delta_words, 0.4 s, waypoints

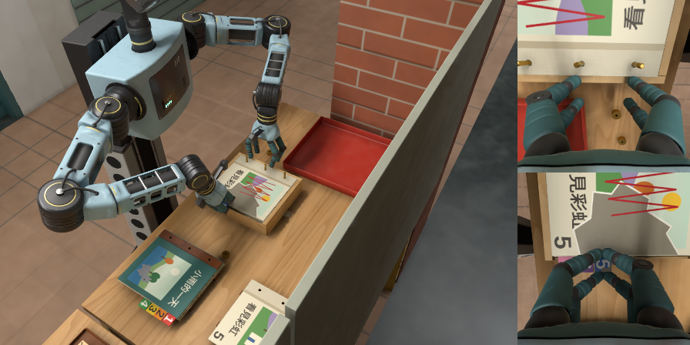R -151 981 839, 21 93 32, 84 0 -55, 0, tips 18 -8 130, 19 5 131, -19 6 130, -19 -7 130. L -26 982 1032, -9 99 -14, -84 0 54, 62, tips 18 40 131, 19 -38 131, -19 -38 131, -19 39 131. Base. Camera 1048, -3 71 70, 100 5 0

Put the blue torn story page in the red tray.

R right 4 up 10 away 7 tipaway 0t500502499i500496498m500497499r500503499 L left 3 up 9 near 6 tipaway 0 open 1t501499500i500500500m500499500 B500500500
